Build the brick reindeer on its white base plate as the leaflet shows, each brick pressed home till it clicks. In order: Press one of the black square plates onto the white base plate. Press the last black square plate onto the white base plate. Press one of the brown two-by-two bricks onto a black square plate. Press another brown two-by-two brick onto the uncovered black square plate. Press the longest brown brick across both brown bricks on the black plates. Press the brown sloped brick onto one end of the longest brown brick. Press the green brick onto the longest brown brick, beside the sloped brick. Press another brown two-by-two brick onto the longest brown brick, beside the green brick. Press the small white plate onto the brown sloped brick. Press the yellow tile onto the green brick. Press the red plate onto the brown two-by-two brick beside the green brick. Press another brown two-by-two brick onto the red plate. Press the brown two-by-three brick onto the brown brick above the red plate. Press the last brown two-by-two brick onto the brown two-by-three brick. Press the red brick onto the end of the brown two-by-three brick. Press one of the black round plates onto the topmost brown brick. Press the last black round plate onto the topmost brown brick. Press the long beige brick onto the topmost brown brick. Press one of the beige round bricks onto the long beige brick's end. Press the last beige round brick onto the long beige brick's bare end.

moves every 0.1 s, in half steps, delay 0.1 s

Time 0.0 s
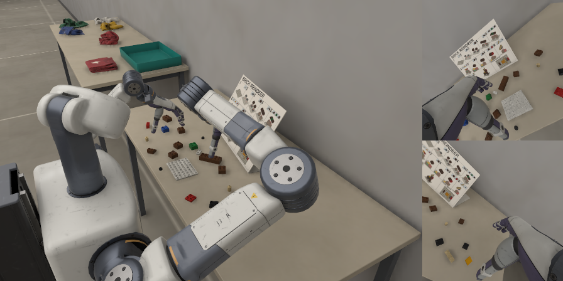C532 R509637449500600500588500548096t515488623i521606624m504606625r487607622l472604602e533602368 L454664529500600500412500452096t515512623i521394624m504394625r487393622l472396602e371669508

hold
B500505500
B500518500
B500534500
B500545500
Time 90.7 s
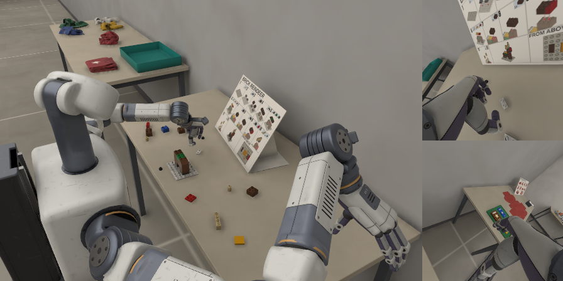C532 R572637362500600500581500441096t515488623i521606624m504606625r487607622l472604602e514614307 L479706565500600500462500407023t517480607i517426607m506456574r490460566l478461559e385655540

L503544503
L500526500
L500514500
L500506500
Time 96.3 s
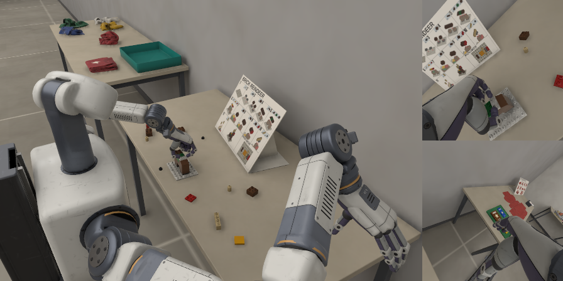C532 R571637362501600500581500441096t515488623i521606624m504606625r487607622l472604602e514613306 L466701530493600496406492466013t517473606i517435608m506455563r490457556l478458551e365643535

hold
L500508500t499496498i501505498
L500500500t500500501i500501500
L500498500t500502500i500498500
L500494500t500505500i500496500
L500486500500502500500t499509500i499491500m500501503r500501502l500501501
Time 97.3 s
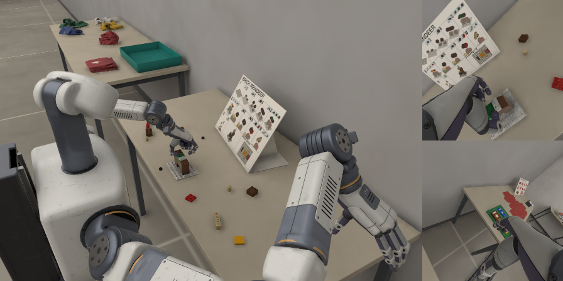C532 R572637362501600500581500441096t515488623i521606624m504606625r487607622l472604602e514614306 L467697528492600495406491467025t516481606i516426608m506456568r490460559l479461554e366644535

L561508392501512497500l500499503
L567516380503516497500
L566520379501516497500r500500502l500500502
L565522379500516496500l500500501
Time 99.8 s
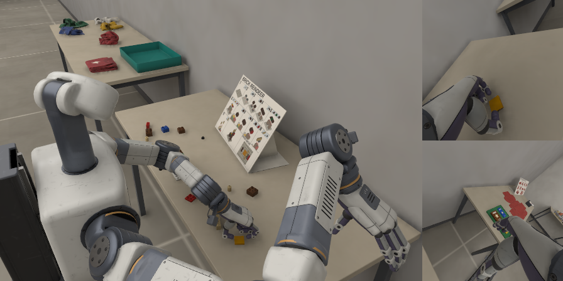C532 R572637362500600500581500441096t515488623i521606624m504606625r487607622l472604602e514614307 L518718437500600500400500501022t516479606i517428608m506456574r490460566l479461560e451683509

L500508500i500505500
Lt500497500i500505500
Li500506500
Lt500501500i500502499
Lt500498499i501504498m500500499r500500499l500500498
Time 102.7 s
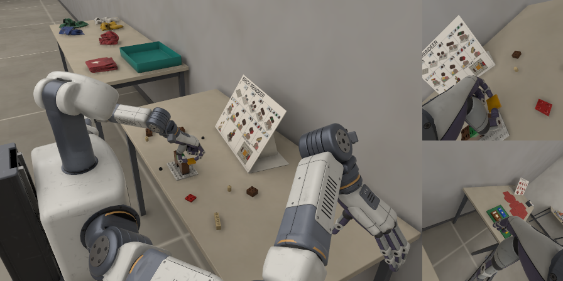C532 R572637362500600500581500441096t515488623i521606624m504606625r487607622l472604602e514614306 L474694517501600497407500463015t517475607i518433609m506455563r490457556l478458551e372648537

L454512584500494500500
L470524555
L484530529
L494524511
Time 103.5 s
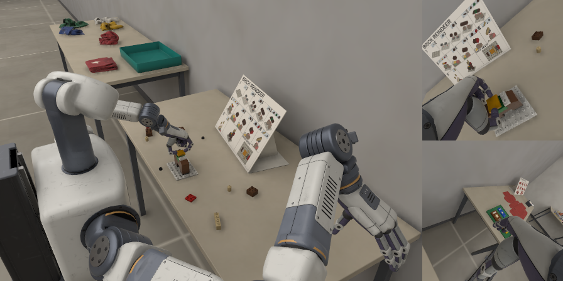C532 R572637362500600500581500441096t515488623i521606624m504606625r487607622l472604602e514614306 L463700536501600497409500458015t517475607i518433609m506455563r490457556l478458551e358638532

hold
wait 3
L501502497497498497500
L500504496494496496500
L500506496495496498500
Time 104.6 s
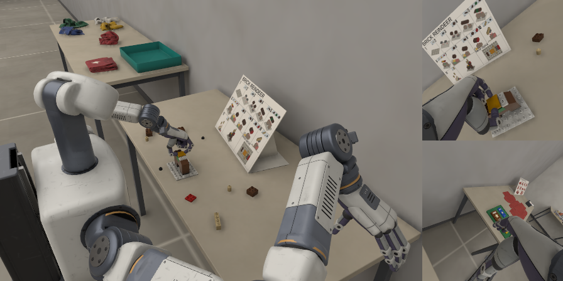C532 R572637362500600500581500441096t515488623i521606624m504606625r487607622l472604602e514614307 L464701535503600494410500456015t517475607i518433609m506455563r490457556l478458551e358638532

L497518499t501491496r500499500
L497522499
L497526499
L497522499
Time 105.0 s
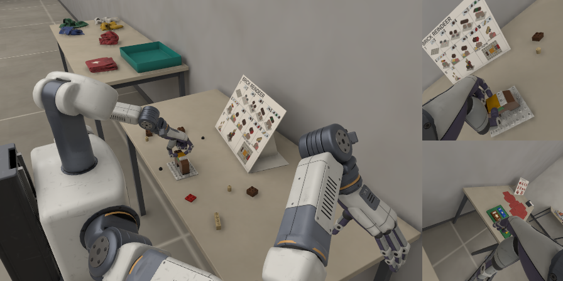C532 R572637362501600500581500441096t515488623i521606624m504606625r487607622l472604602e514614306 L463703535504600494410501456015t517475606i518433608m506455563r490457556l478458551e358638532

hold
hold
L500508500t501494498i501508498
L500500500t500498500i500503500
L500498500t500501500i500499500
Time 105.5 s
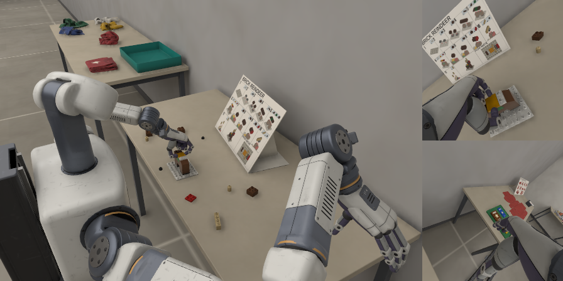C532 R572637362500600500581500441096t515488623i521606624m504606625r487607622l472604602e514614306 L463703535503600494410500456015t517475606i518432608m506455563r490457556l478458551e358638532

L500494500t500504500i500497500
L500486500t499506501i499495500
L501476497t499505500i499494500m500501505r500502503l500501501
L504464485500506500500t499502500i499496500m500500506r500501503l501502505
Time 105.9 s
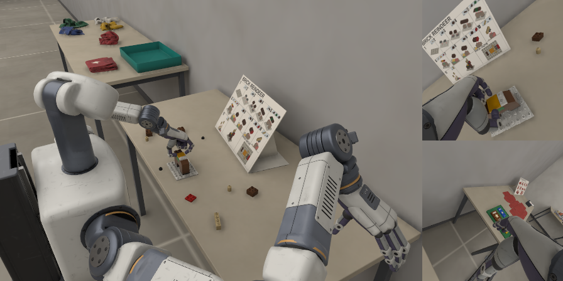C532 R572637362500600500581500441096t515488623i521606624m504606625r487607622l472604602e514614307 L463701535503600494410500456022t517479607i517429608m506455563r490457556l478458551e358638532

L509458470500516500500m500500506r500502507l500501504
L514472452503532501500m500500506r500500504l500501503
L517494440503544501500m500501505r500501503l500500502
L519510435503552501500r500500502
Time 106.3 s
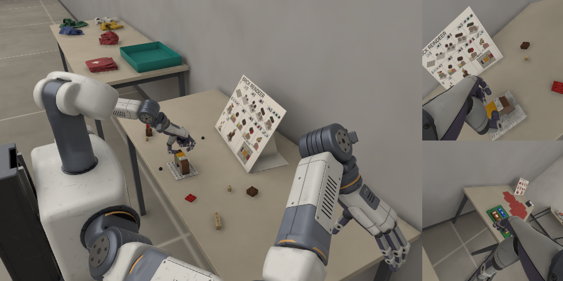C532 R572637362501600500581500441096t515488623i521606624m504606625r487607622l472604602e514614307 L465695527501600495404500471024t516480606i516426608m506456571r490459562l478460555e359638532

L517516435503554501500m500500502r500500502l501500502
L518520433502554499500r500500502
L518522431502554499500r500500502l501500502
L519524430502554499500
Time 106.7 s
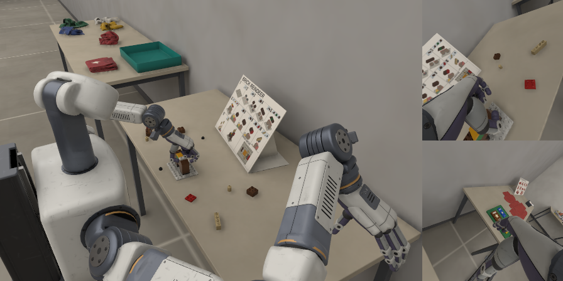C532 R572637362500600500581500441096t515488623i521606624m504606625r487607622l472604602e514614307 L469698514500600497400500509024t516480606i516426608m506456574r490459564l479460558e364643535

L519526430504552498500r500501501e549530516
L519530430504552498500r500501501l500500501e552534514
L519534430502550499500e556540512
L516544432500542500500
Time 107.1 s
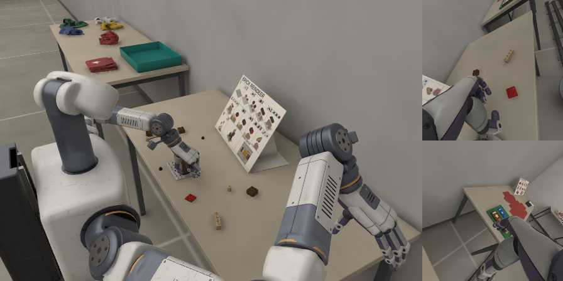C532 R572637362500600500581500441096t515488623i521606624m504606625r487607622l472604602e514614307 L473704499500600499411500545024t516480606i516426608m506456574r490460566l479460559e373650538

L516550443502530499500
L510546463
L503538483500504500500
L500524496
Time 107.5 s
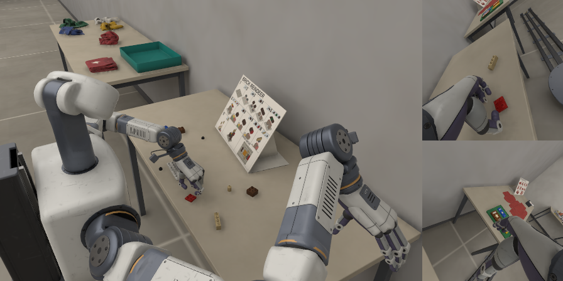C532 R572637362500600500581500441096t515488623i521606624m504606625r487607622l472604602e514614306 L476713489500600500420500561024t516480606i516426608m506456574r490460566l478460559e383658539

L499514498
L500508500
hold
hold
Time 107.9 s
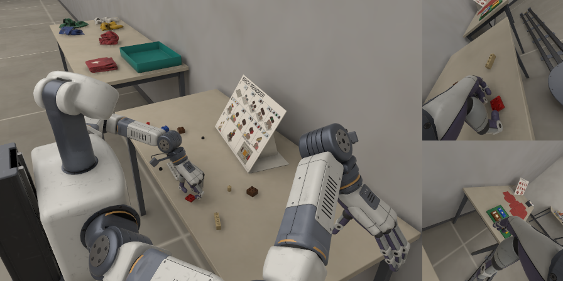C532 R572637362500600500581500441096t515488623i521606624m504606625r487607622l472604602e514614307 L476716489500600500421500561024t516480606i516426608m506456574r490460566l478460559e384660538

L500500500
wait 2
L499510498t501495500i501505500
L498518496
L499514498i501505500
L500506500t500498500i500505500
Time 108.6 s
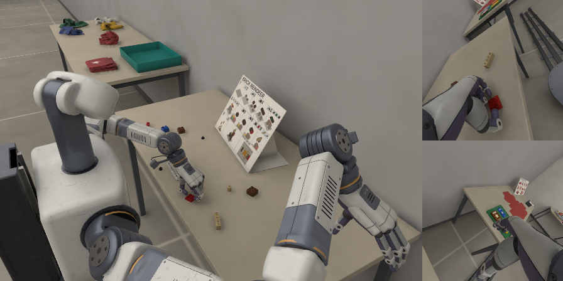C532 R572637362500600500581500441096t515488623i521606624m504606625r487607622l472604602e514614306 L475718488499600500420500561018t517476606i517430608m506456574r490460566l478460559e384660538

Lt500498500i500505500
Lt499503500i500505500
Li501505500
Lt500504500i501505500
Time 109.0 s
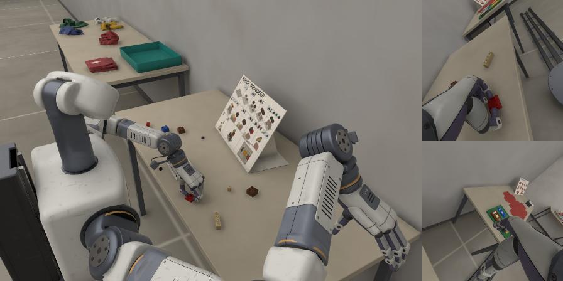C532 R572637362500600500581500441096t515488623i521606624m504606625r487607622l472604602e514614306 L475719488500600500420500561014t517476606i517435608m506456574r490460566l478460559e384661538

Li501505500
Li500505500
Li500505500
Li501505500
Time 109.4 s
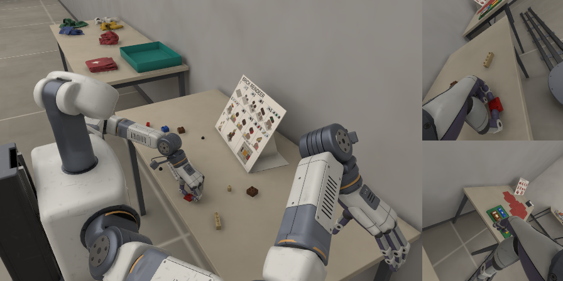C532 R572637362500600500581500441096t515488623i521606624m504606625r487607622l472604602e514614306 L475719488500600500420500561015t517479606i518441608m506456574r490460566l478460559e384661538

Lt500497499i500502498
Lt500494499i501503497m500500498r500500498l500500498
Lt500493498i501505497m500500497r500500497
Lt500495499m500500497l501500497
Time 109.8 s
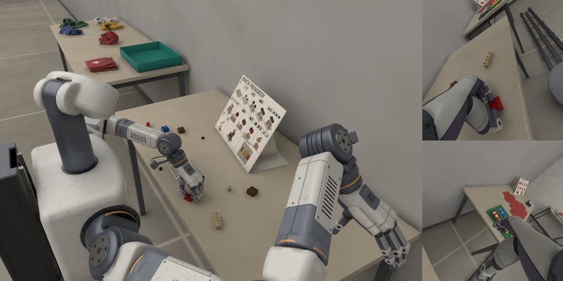C532 R572637362500600500581500441096t515488623i521606624m504606625r487607622l472604602e514614306 L475719488500600500420500561011t517476606i519443607m506456573r490460565l478460558e384661538

L500500500t500496498i501506497m500500497r500500497
L500494500t500495498i501507497m500500497r500500497l501499498
L501484502i501508496m500500497l500500498
L500462509500498500500t500495497m500500497r500500497l500500498
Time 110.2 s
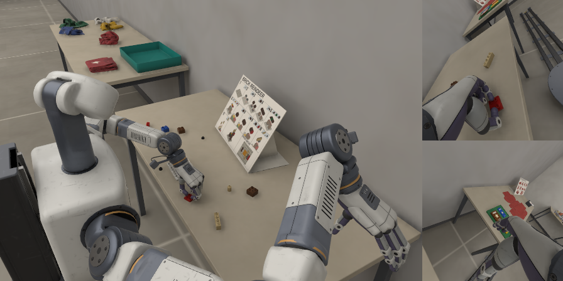C532 R572637362500600500581500441096t515488623i521606624m504606625r487607622l472604602e514614306 L475718488500600500420500561009t517474607i519442608m506456569r490460562l479460556e384661538

L494444520500494500500t501495496i502509494m500500497l500500498
L487436545500476500500i502508495m500500497r500499497l500499498
L480436568500458500500t500499498i501506497m500500497l500499498
L477446580500448500500m500500497r500499498l500499498
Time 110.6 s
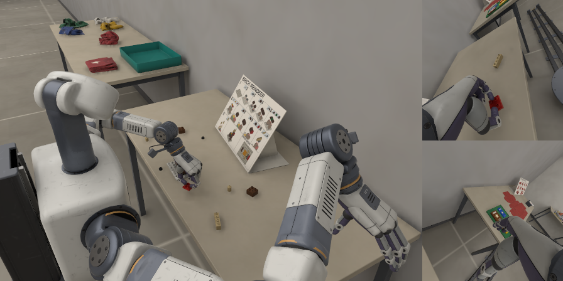C532 R572637362500600500581500441096t515488623i521606624m504606625r487607622l472604602e514614306 L474707495500600500414500551009t517473607i519441609m506456566r490460559l478460553e380655539

L476458583500446500500m500499498r500499498
L476466583500446500500t500499498l500499499
L476468585500446500500r500498499
L476472585500446500500m500500501
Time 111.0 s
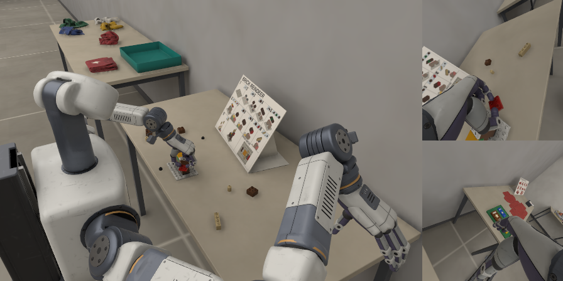C532 R572637362500600500581500441096t515488623i521606624m504606625r487607622l472604602e514614306 L469698512500600500401500515010t517474607i518442608m506455563r490459557l478458551e366644536

L475474586500444500500l501500501
L475478586502446499500
L476484589503446501500r499500501
L478500584501456502500i501506497
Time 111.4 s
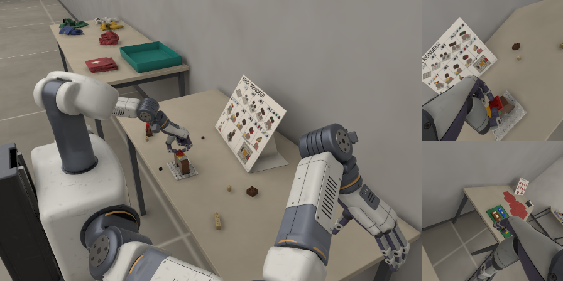C532 R572637362500600500581500441096t515488623i521606624m504606625r487607622l472604602e514614306 L463693530501600500403500476010t517474607i518443608m506455564r490457557l479458552e358637532

L479514575500468500500i501505497
L484528549500484500500
L493532523
L499524507t499499499
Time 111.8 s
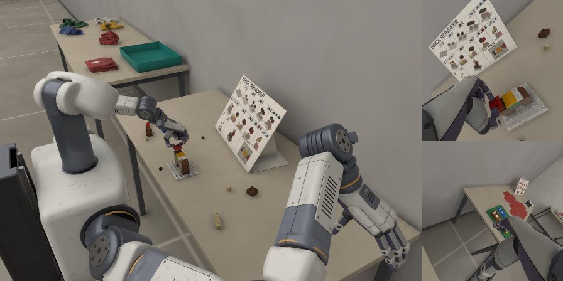C532 R572637362500600500581500441096t515488623i521606624m504606625r487607622l472604602e514614306 L460696543500600499410500457010t517474607i518443608m506455564r490457557l478458552e355635530

L500514500
hold
hold
hold
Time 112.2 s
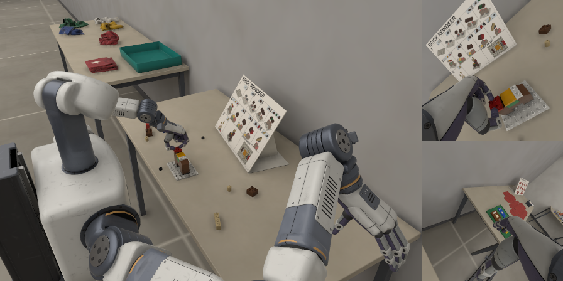C532 R572637362500600500581500441096t515488623i521606624m504606625r487607622l472604602e514614306 L460699543500600500410500457010t517475607i518443608m506455564r490457557l478458552e356635530

L501500502
hold
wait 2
L504502498505498502500
L508504499509496505500
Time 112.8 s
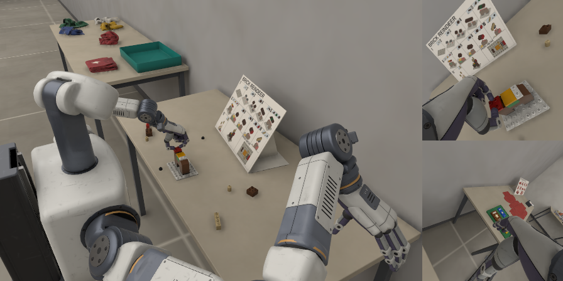C532 R572637362500600500581500441096t515488623i521606624m504606625r487607622l472604602e514614306 L460699543500600500409500458010t517475607i518443608m506455564r490457557l478458552e356635530

L508504499
L506504499
L502504499503500501500
L499506498
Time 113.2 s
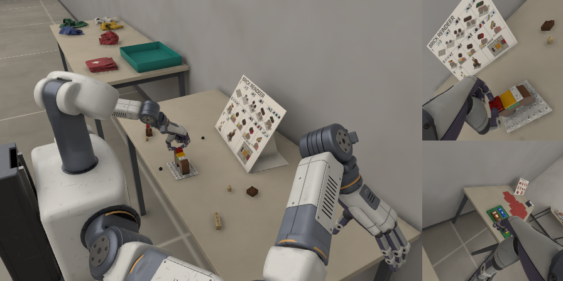C532 R572637362500600500581500441096t515488623i521606624m504606625r487607622l472604602e514614306 L461699543498600504410500456010t517475607i518443608m506455564r490457557l478458552e358637532

L499512498500500500500
L497518499
L497522499t500497498i501506497r500500499l500500499
L497526499t500496499m500500499
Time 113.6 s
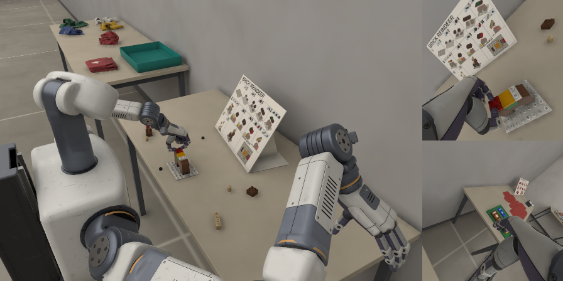C532 R572637362501600500581500441096t515488623i521606624m504606625r487607622l472604602e514614307 L461701543498600505410500456010t517475606i519443607m506455564r490457557l478458552e358638532

L497522499t500495498i501507497
Lt501494498
Lt501494498i502509497r500499499
Li502510496
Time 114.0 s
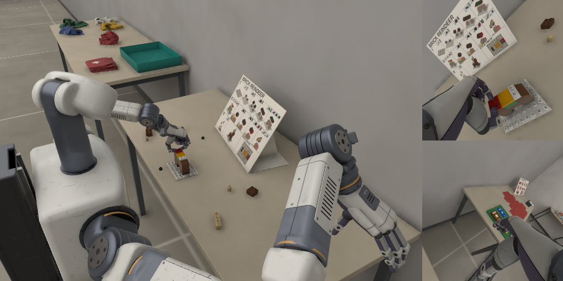C532 R571637362501600500581500441096t515488623i521606624m504606625r487607622l472604602e514614306 L461701543499600505410501456010t517473606i518441607m506455563r490458557l478458551e358637532

hold
hold
L500512500i501508497
L500502500t500499499i500503499
L500498500t500501500i500499500
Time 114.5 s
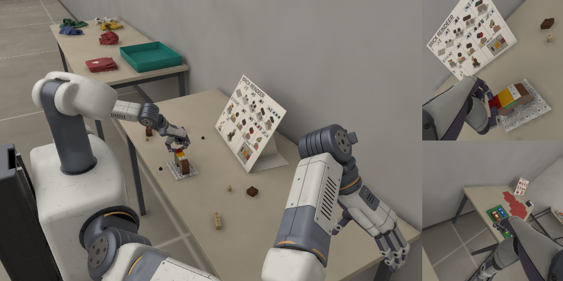C532 R571637362501600500581500441096t515488623i521606624m504606625r487607622l472604602e514614306 L460701543498600504410500456009t517472607i519441608m506455563r490457556l478458551e358637532

L500496500t500504501i500497500
L500488500t500506501i500494500
L501480502t499510501i498486500m500501505r500502503l501502502
L499468518t499505500m500500506r500501503l500501503
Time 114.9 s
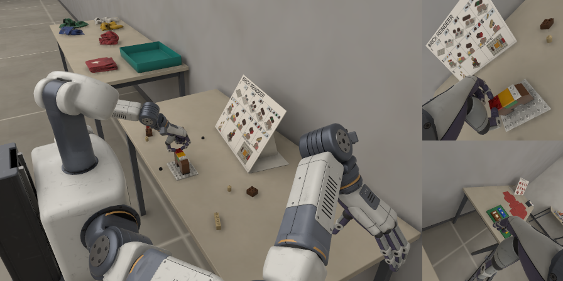C532 R572637362500600500581500441096t515488623i521606624m504606625r487607622l472604602e514614306 L460700543498600504410500456013t517476608i518438608m506455563r490457556l478458551e358637532

L498462540t500502498m500500506r500502507l501502506
L495476572500502500500m500500506r500501504
L493498597497504499500m500501505l500500503
L493514612497504499500r500500502l500500502
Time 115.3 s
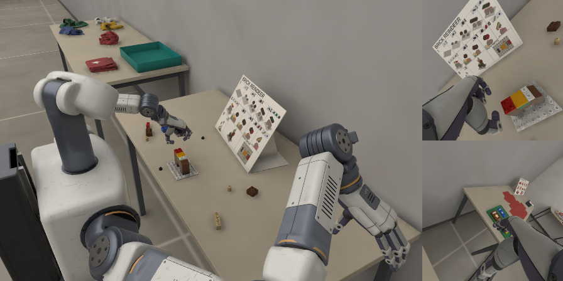C532 R572637362500600500581500441096t515488623i521606624m504606625r487607622l472604602e514614306 L460694551498600504410500456024t516481607i517426608m506456570r490459562l479461557e357636531

L495520612497504499500m500500502r500500502l500500502
L494524610499504498500r500500502
L492526611499504498500r500500502
L493528608
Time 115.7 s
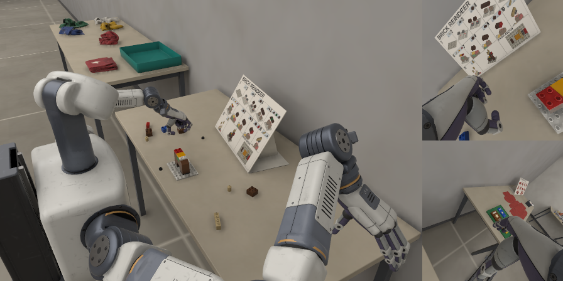C532 R572637362500600500581500441096t515488623i521606624m504606625r487607622l472604602e514614306 L459697574499600502409499459024t517480606i517426608m506457574r490459564l478461559e361640533

L494530610499502498500
L494532610499504498500r500501501e562538521
L494532605
L494530595
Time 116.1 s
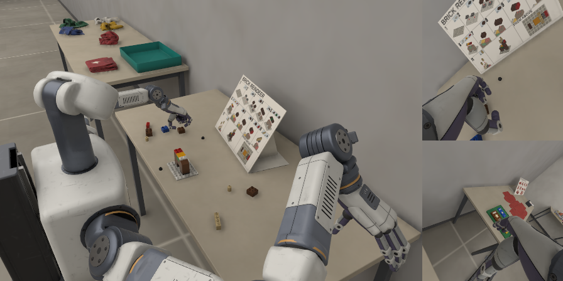C532 R572637362500600500581500441096t515488623i521606624m504606625r487607622l472604602e514614306 L457704596500600500408500461024t517480606i517426608m506456574r490459565l478461559e372648537

L495532577500502500500
L496528554
L497526532
L498518516503498501500
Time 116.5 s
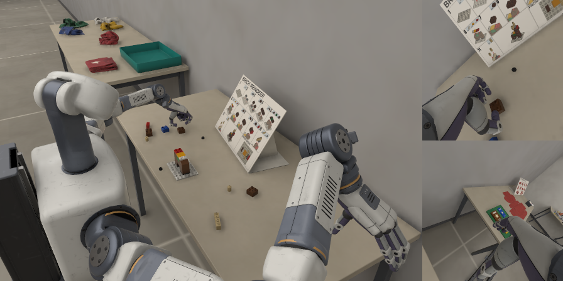C532 R572637362500600500581500441096t515488623i521606624m504606625r487607622l472604602e514614306 L457710612501600499407500463024t517480606i517426608m506456574r490460566l478461559e387655540

L498510505
L498506501
L498504501
hold
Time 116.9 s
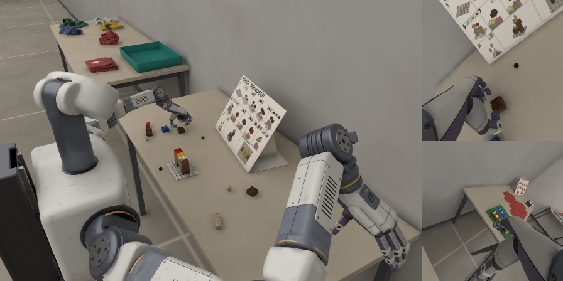C532 R572637362500600500581500441096t515488623i521606624m504606625r487607622l472604602e514614307 L456713614500600500407500462024t517480606i517426608m506456574r490460566l478461559e389656540

hold
hold
L499510498t500496500i500505500
L499518498
L502516499i500505500
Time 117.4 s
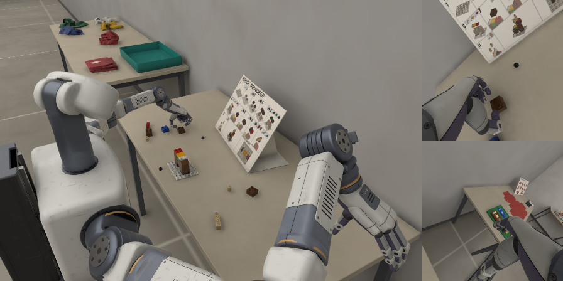C532 R572637362500600500581500441096t515488623i521606624m504606625r487607622l472604602e514614307 L456713614500600500407500462023t517480606i517427608m506456574r490460566l478461559e389657540

Lt501497500i501505500
Li501505500
Lt501497500i501505500
Lt500497500i500505500
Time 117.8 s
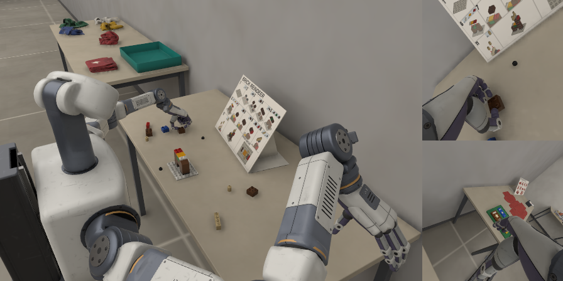C532 R572637362500600500581500441096t515488623i521606624m504606625r487607622l472604602e514614307 L457716614500600500407500462015t517475606i518434608m506456574r490460566l478461559e390658540

Lt500497500i500505500
Lt500497500i500505500
Lt500496500i501505500
Lt500497500i500503500
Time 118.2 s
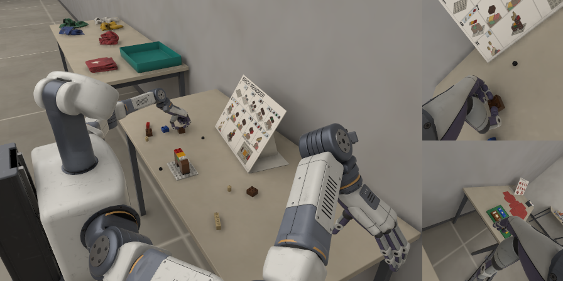C532 R572637362500600500581500441096t515488623i521606624m504606625r487607622l472604602e514614306 L457715614500600500407500462009t517472606i518439608m506456574r490460566l478461559e389658540

Lt500498499i501503498
Lt500495497i501506496m500500497r500500497l501500498
hold
Lt500498498i501505497m500500497r500500497l501500497
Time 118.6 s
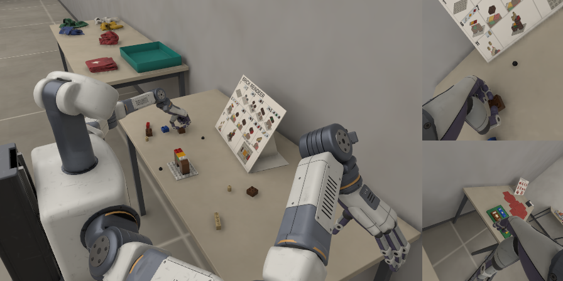C532 R572637362500600500581500441096t515488623i521606624m504606625r487607622l472604602e514614306 L456715614500600500407500462007t517471607i518439609m507456573r490460565l479461558e389658540

L500494500m500500497r500500497
L500486496m500500497r500500497l500500498
L501472482m500500497r500500497l500500498
L501462462
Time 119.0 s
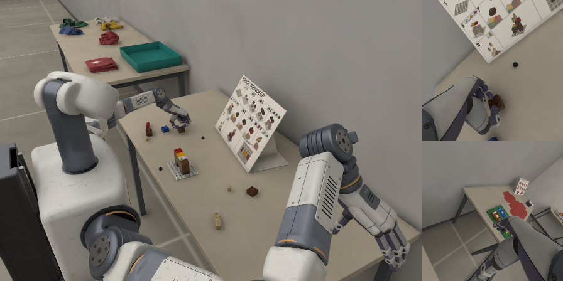C532 R572637362500600500581500441096t515488623i521606624m504606625r487607622l472604602e514614306 L457713614500600500407500462008t518471607i518439609m507456569r490460561l479460555e389657540

L502454436500498500500m500500497r500499498l500499498
L504454411t500498498m500500497r500499498
L506458395498498501500t500497498i501506497m500500497l500499498
L506462390498498501500t500496497i501507496m500499498r500499498l500499498
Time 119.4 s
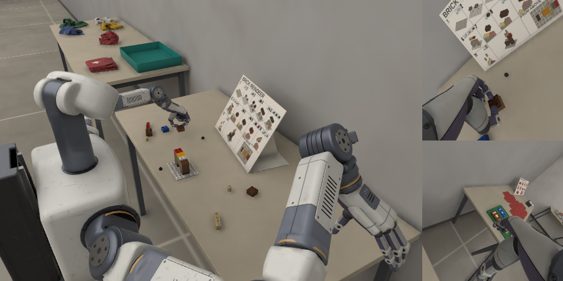C532 R572637362500600500581500441096t515488623i521606624m504606625r487607622l472604602e514614307 L457704599500600501408500461008t518471607i518439608m507456565r490460559l478459553e375650538

L508466389t500495497i501508496m500499498
L508468389499498498500t500494496i502509495
L508468389i502510495r499499499
L507470392497498499500
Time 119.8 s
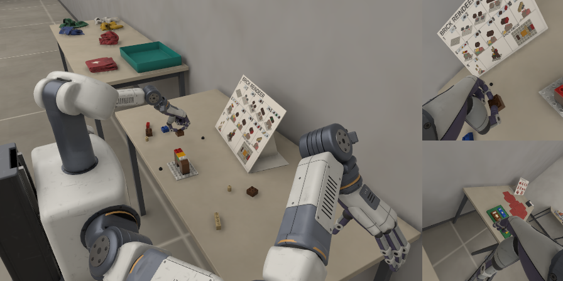C532 R572637362500600500581500441096t515488623i521606624m504606625r487607622l472604602e514614306 L458697576500600501409500459008t518470607i518439609m507455563r490459557l478459552e363641534

L505472388498498501500r500499499
L507476392498498501500r500499499
L506482401
L505492417
